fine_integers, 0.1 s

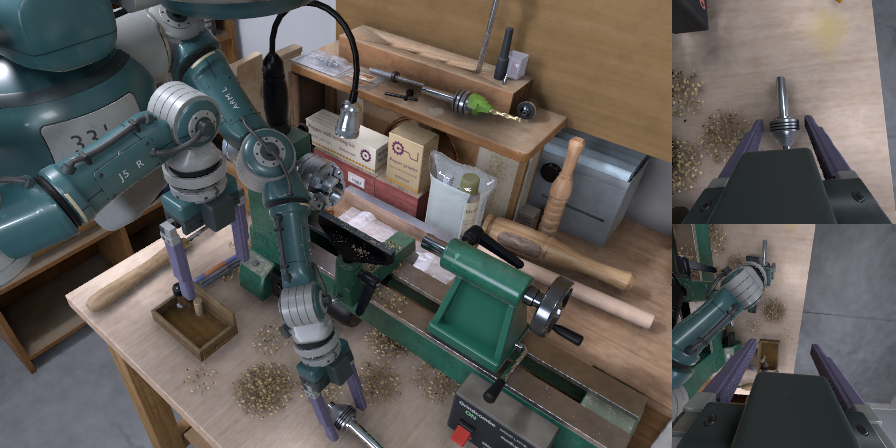R 294 26 324, 0 0 -100, 0 -100 0, 80. L 452 111 26, 37 0 -93, 0 -100 0, 60. Camera 739 -247 830, -50 57 -65, 76 66 0
29416,2586,32425,31408,-1,-4,8000,45212,11059,2578,-30828,59,-5968,6000

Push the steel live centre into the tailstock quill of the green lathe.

29417,2586,32400,31418,1,-5,8000,45250,11010,1876,-30817,57,-6006,6000
